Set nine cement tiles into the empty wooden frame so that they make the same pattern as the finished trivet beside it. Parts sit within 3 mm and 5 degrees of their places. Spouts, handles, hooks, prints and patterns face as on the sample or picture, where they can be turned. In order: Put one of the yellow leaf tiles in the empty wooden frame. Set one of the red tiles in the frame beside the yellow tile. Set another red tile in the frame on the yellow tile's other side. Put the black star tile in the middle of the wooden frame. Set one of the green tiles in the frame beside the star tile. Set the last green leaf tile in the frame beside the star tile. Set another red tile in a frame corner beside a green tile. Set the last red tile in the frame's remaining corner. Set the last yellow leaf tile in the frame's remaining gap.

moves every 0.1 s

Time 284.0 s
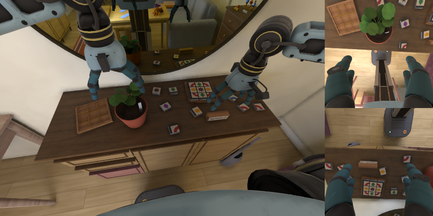C554 R560590323500600500402500481112t519434631i519566631m481566631r481434631e616526271 L469566316500600500598500519112t519566631i519434631m481434631r481566631e405525276 E489554

R499499498 L499500498
B502496496
B507487485
B513475470
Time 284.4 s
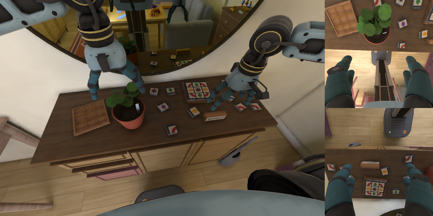C554 R560589323501600500402501481112t519434631i519566631m481566631r481434631e617526273 L470566316501600500598499519112t519566631i519434631m481434631r481566631e406525275 E489554

B518464456
R508503504 B522454445
L507499502 B525448438
B526445435
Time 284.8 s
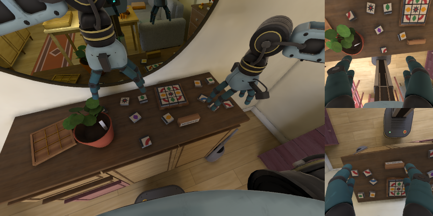C554 R560590323500600499402500481112t519434631i519566631m481566631r481434631e612526271 L470566316500600499598500519112t519566631i519434631m481434631r481566631e402525271 E489554

B526446436
B524451440
B520458449
B515468461
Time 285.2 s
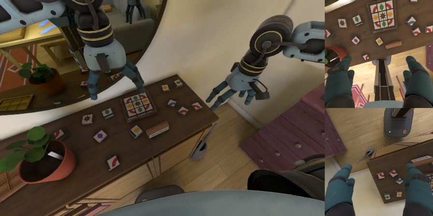C554 R559590322499600500402499481112t519434631i519566631m481566631r481434631e612526270 L469566315500600499598501519112t519566631i519434631m481434631r481566631e401524272 E489554

B510479475
B505491489
hold
hold
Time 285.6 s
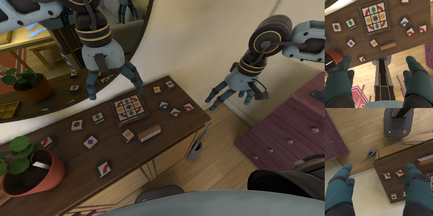C554 R559589322500600500402500481112t519434631i519566631m481566631r481434631e615525271 L468566315500600500598500519112t519566631i519434631m481434631r481566631e404525275 E489554

hold
hold
hold
hold
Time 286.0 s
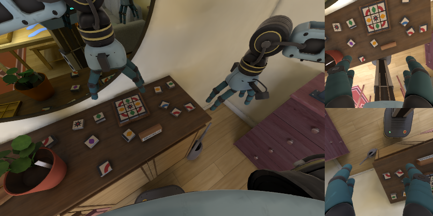C554 R560590323500600500402500481112t519434631i519566631m481566631r481434631e616526271 L469566316500600500598500519112t519566631i519434631m481434631r481566631e405525276 E489554

hold
hold
E502500
E518498
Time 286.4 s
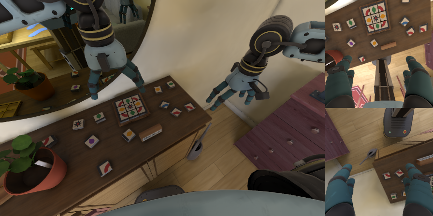C554 R560589322500600500402500481112t519434631i519566631m481566631r481434631e617525271 L470566316500600500598500519112t519566631i519434631m481434631r481566631e406525276 E489554

E548495
E581492
E605490
E612489
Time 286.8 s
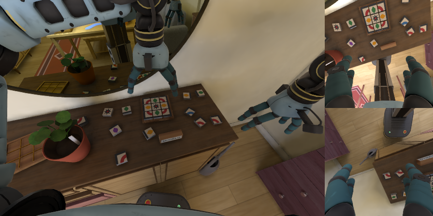C552 R587590297500600500401500515112t519434631i519566631m481566631r481434631e622526229 L500567321500600500599500485112t519566631i519434631m481434631r481566631e426525305 E509552

E600491
E571493
hold
hold
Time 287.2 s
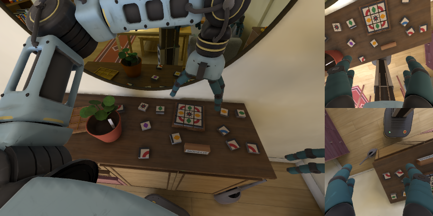C550 R603591268500600500410500544112t519434631i519566631m481566631r481434631e617527193 L526567317500600500590500456112t519566631i519434631m481434631r481566631e451526323 E526550

hold
hold
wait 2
L498502500500499500500t500499500i500501500m500501500r500499500
L496514501500494500500t500488500i500512500m500512500r500488500
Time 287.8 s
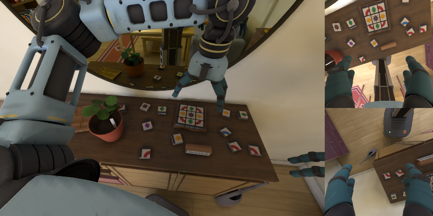C550 R603591267500600500410500544112t519434631i519566631m481566631r481434631e616527192 L527568317500600500590500456112t519565631i519435631m481435631r481565631e452526324 E526550

L492530503500487500500
L488553505500479500500t500489500i500511500m500511500r500489500
L485572507500472500500t500489500i500511500m500511500r500489500
L483585508500469500500t500489500i500511500m500511500r500489500
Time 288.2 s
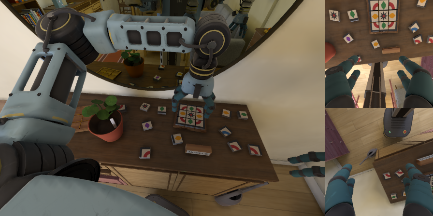C550 R603591267500600500410500544112t519434631i519566631m481566631r481434631e616527192 L524586319499600500598501479083t519549631i519450632m481450632r481550631e449531326 E526550

L483590507500469499500t500490500i500511500m500511500r500489500e487532508
L484591506501472499500t500498500i500504500m500504500r500496500
L486590505501475499500t500487499i500519499m500519499r500480499
L489584503501482500500t500497500i500504500m500504500r500496500
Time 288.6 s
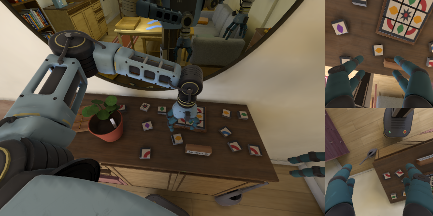C550 R603591267500600500410500544112t519434631i519566631m481566631r481434631e616527192 L520616321500600500599500511058t519538631i519463632m481463632r481537632e445542329 E526550

L492575501500488500500t500486498i500520497m500520497r500480497
L496556500t500504500i500495500m500495500r500506500
L498538499500497499500r500507500
L499520499
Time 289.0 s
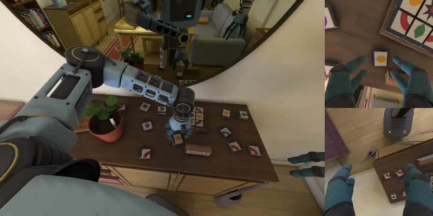C550 R603591267500600500410500544112t519434631i519566631m481566631r481434631e616527192 L518634321500600499598501518060t519539631i519463631m481463631r481537631e447552329 E526550

hold
hold
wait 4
L498499500
hold
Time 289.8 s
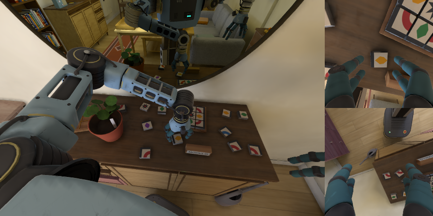C550 R603591267500600500410500544112t519434631i519566631m481566631r481434631e616527192 L518635321500600500598500519064t519540631i519460631m481460631r481540631e447553330 E526550

L498499499
hold
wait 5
L499510499t500495500i500504500m500504500r500495500
L500520498501500500500
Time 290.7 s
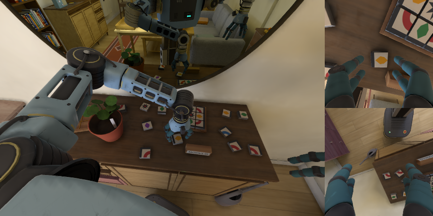C550 R603591267500600500410500544112t519434631i519566631m481566631r481434631e616527192 L518635321500600500598500519062t519539631i519461631m481461631r481540631e447553330 E526550

L500524498t500495500i500505500m500505500r500495500e509509500
L500522499t500495500i500505500m500505500r500495500
L499514499t500495500i500505500m500505500r500495500
L499508499t500495500i500505500m500505500r500495500
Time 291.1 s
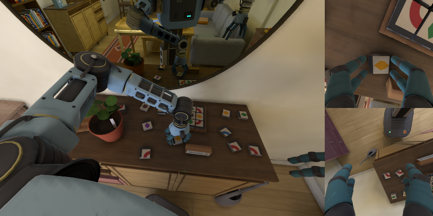C550 R603591267500600500410500544112t519434631i519566631m481566631r481434631e616527192 L518643321500600500598500519050t519532631i519466632m481466632r481533631e449556329 E526550

Lt500495500i500505500m500505500r500495500
Lt500495500i500506500m500506500r500495500
Lt500500499i500501500m500502500r500495500
Lt500496499i500507499m500506499r500494499
Lt500492498i500513497m500513497r500488497
Lt500488497i500519495m500518495r500483495
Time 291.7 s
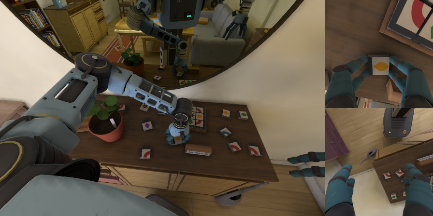C550 R603591267500600500410500544112t519434631i519566631m481566631r481434631e616527192 L518644321500600500598500519042t519528630i519470631m481471631r481529631e449557329 E526550

hold
Lt500489498
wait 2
L499494500
L498486500
L496473500
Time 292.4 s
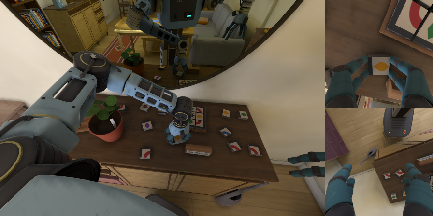C550 R603591267500600500410500544112t519434631i519566631m481566631r481434631e616527192 L518641321500600500598500519042t519528631i519470631m481471631r481529631e449556329 E526550

L491460501
L479444503
L466434506i500509497r500483496
L453428508500501501500
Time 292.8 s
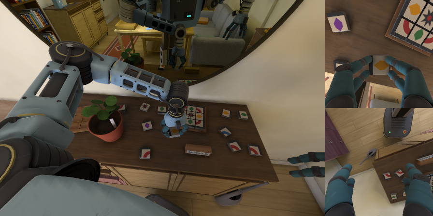C550 R603591267500600500410500544112t519434631i519566631m481566631r481434631e616527192 L511623322500600501598499519028t519522630i519478630m481471631r481529631e440549329 E526550

L445427509e439471480
L440428510500500502500
L438430510500500502500
L436433511
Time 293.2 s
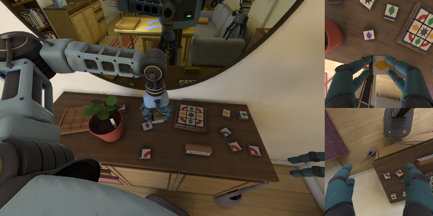C550 R603591267500600500410500544112t519434631i519566631m481566631r481434631e617527192 L493600326500600502598500519028t519522630i519478630m481471631r481529631e419540321 E526550

L433436511500501502500
L428443513500501503500
L423452513501501503500
L419466514
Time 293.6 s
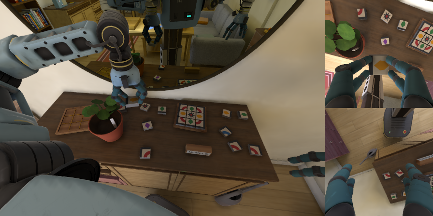C550 R603591267500600500410500544112t519434631i519566631m481566631r481434631e617527192 L470582331499600503598501518028t519522630i519478630m481471631r481529631e401543308 E526550

L417478514
L416489514500500503500
L417495514501500503500
L419499514501500503500
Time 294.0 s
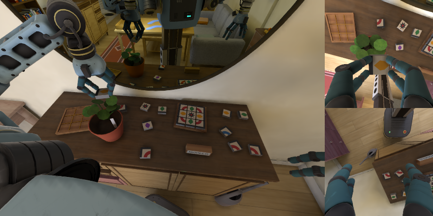C550 R603591267500600500410500544112t519434631i519566631m481566631r481434631e617527192 L443578336498600503598502517028t519522630i519478630m481471631r481529631e390552294 E526550

L421501514501500503500e482514461
L421504514e484503461
L419509514501500503500e486493460
Re500500501 L418519514501501503500e489487459
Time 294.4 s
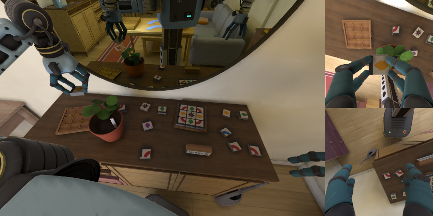C550 R603591267500600500410500544112t519434631i519566631m481566631r481434631e617527192 L418580341497600504598503517028t519522630i519478630m481471631r481529631e384556281 E526550

L418531513502501504500e492485462
L421544513
L426554512
L430561511502500503500
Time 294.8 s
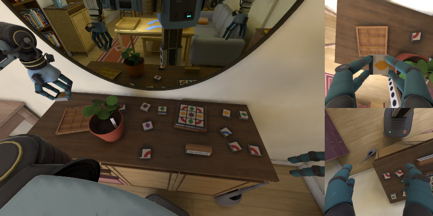C550 R603590267500600500410500544112t519434631i519566631m481566631r481434631e617527192 L393594346495600504599504516028t519522630i519478630m481471631r481529631e382552271 E526550

L435567510e499501495
L441571509e500504503
L449575507e501506509
L462571505502501503500e501505513
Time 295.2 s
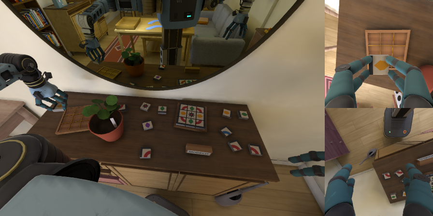C550 R603590267500600500410500544112t519434631i519566631m481566631r481434631e617526192 L375617350494600505598505517028t519522630i519478630m481471631r481529631e382552271 E526550

Re501500500 L475564502e502505513
L487548500
L495533498
L498519497
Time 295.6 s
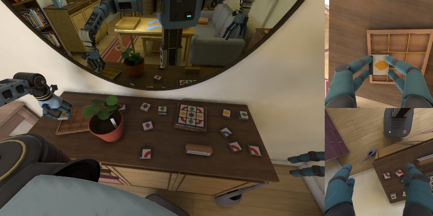C550 R603590267500600500410500544112t519434631i519566631m481566631r481434631e617527192 L371634350492600506599507516028t519522630i519478630m481471631r481529631e383554275 E526550

hold
L500503498
hold
hold
hold
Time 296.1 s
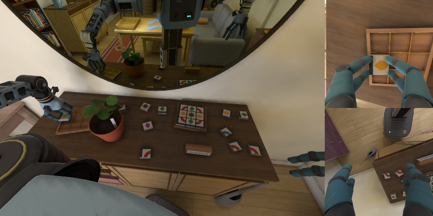C550 R603591267500600500410500544112t519434631i519566631m481566631r481434631e617527192 L370635350492599506598507516028t519522630i519478630m481471631r481529631e383554275 E526550

hold
hold
L501498499
hold
L502499498
L501499498
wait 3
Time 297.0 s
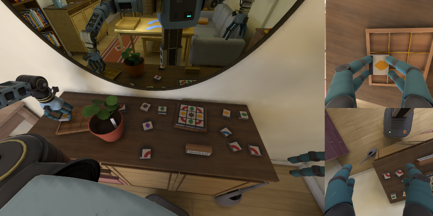C550 R603591267500600500410500544112t519434631i519566631m481566631r481434631e617527192 L371635350492599506598507516028t519522630i519478630m481471631r481529631e383554275 E526550

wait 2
L501498498505500501500
L500497497510500502500
L500496495516500503500
L500496494519500503500i500509498
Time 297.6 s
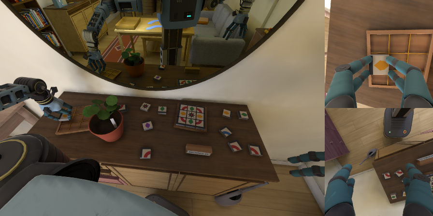C550 R603590267500600500410500544112t519434631i519566631m481566631r481434631e617527192 L371635350490598515598508517028t519522630i519478630m481471631r481529631e382554270 E526550

L501496495515500500500
L501497497508500498500
L501498499502500496500
hold
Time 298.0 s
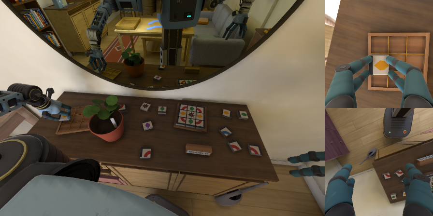C550 R603590267500600500410500544112t519434631i519566631m481566631r481434631e617527193 L371634350490596527598505518028t519522630i519478630m481471631r481529631e381553264 E526550

hold
hold
hold
hold
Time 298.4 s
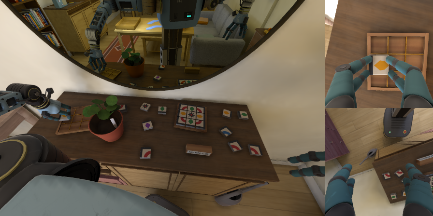C550 R603590267500600500410500544112t519434631i519566631m481566631r481434631e617527192 L371634350492596527598503517028t519522630i519478630m481471631r481529631e381553264 E526550

hold
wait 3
L500505498499500500500
L500511498e501504504
L500513499e500504506
